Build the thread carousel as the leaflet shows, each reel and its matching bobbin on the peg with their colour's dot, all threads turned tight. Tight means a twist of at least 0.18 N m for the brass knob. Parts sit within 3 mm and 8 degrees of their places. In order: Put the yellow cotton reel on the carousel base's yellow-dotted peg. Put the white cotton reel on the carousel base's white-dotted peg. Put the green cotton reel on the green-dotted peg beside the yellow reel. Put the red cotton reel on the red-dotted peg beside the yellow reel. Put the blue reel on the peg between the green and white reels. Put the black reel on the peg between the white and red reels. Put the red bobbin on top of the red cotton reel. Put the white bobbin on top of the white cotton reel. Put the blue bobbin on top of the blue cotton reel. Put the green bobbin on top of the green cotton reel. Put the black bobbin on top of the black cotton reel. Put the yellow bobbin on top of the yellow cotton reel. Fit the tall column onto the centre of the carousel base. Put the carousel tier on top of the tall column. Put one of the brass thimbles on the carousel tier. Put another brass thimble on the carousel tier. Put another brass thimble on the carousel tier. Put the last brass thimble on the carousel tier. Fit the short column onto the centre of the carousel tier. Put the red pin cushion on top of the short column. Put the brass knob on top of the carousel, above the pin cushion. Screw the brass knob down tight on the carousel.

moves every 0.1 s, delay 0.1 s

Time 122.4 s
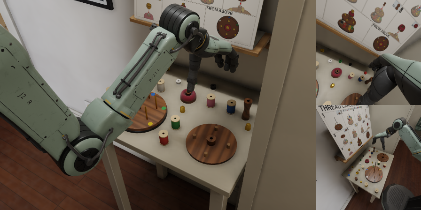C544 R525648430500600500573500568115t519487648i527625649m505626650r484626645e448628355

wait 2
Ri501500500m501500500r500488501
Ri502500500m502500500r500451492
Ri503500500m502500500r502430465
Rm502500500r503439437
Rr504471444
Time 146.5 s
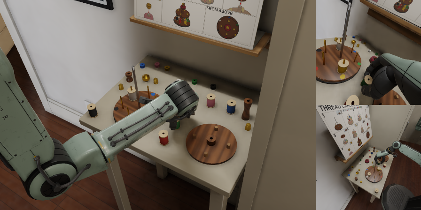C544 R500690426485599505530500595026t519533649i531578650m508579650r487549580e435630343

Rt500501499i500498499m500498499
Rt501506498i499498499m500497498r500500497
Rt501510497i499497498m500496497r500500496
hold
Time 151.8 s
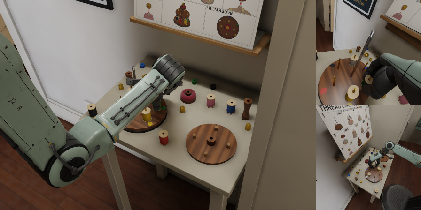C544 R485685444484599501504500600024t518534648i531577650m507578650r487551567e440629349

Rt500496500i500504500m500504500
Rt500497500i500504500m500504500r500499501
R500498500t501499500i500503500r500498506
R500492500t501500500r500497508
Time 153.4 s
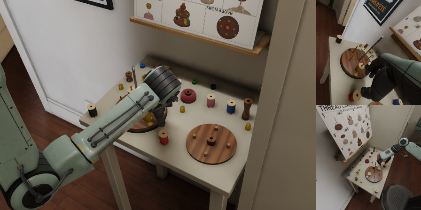C544 R489677419509600502483499599041t520526648i531586650m508586650r487548580e426630336

R504507482500497496500
R502504491
R501502498499499499500
hold
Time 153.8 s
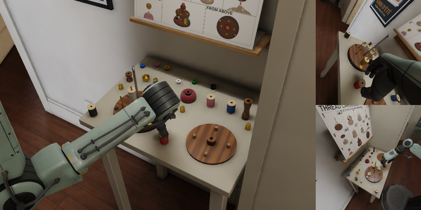C544 R490680411515599504478499598041t520526648i531586650m508586650r487548580e421629334

R500500500
R499500500
R500506500
R500513500
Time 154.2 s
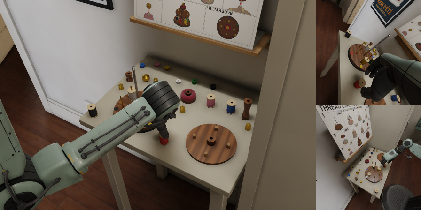C544 R490680411515599503478500597041t520526648i531586650m508586650r487548580e421629334

R500516500
R500516499
R500513499
R500508500i500498500m500498500
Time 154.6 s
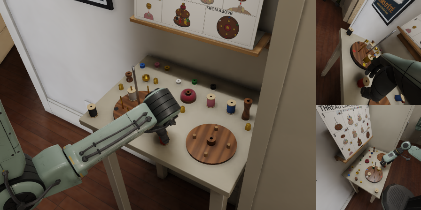C544 R490687411515599503478500597041t520526648i531586650m508586650r487548580e421629334

R500505500t500504501i500494500m500494500
R500503500t500508501i500491500m500491500
R500502500t500511500m500489500
Rt500505500i500494500m500494500
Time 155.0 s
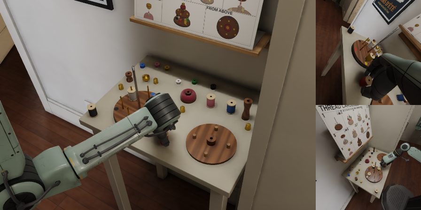C544 R490689411515599503478500597032t520530649i531581650m508581650r487548580e421629334

Rt500505500i500495500m500496500
Rt500503499i500498499m500499499
Rt500507498i499498499m499497498r500500497
Rt501507498r500500496
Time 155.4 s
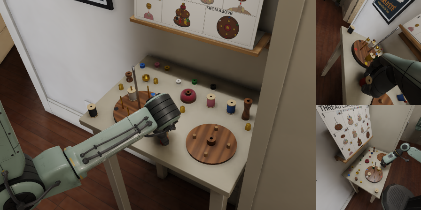C544 R490690411515599503478500597023t520534649i531576650m509576650r487548580e421629334

Rt501508498i499496499m500496499
Rr500500496
Rt500507498
Rr500500497
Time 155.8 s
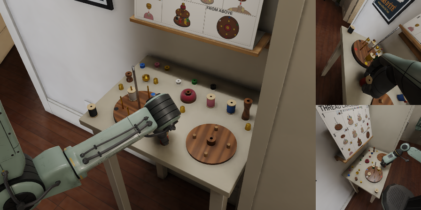C544 R490690411515599503478500597022t520535649i530576650m508576650r487548575e421629334

R500499500r500501497
R500492500
R499485501500498500500r500501497
R494482503500493500500
